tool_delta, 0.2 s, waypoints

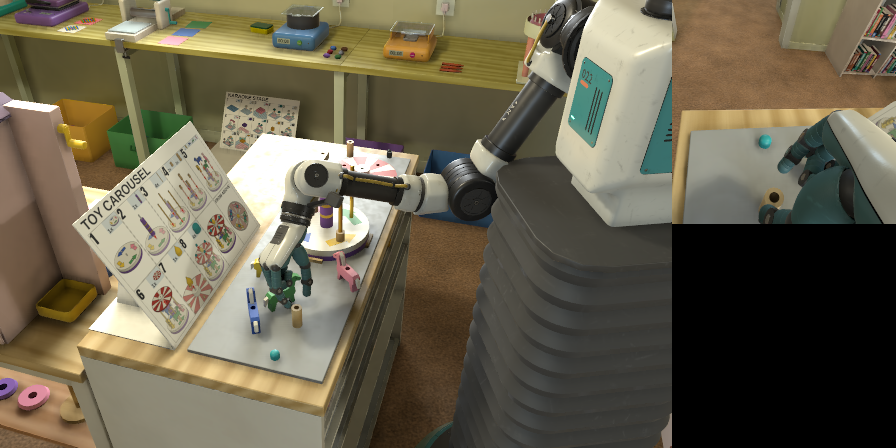R -76 767 841, 25 93 -28, -73 0 -68, 19, tips 15 23 125, 15 70 126, 6 44 74, -10 40 66, -21 39 59. Base. Camera 1652, 0 58 81, 100 0 0

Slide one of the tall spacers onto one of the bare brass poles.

R494500513500500500499t500500500i500499500m500500499r500500500l500500500 B500500500
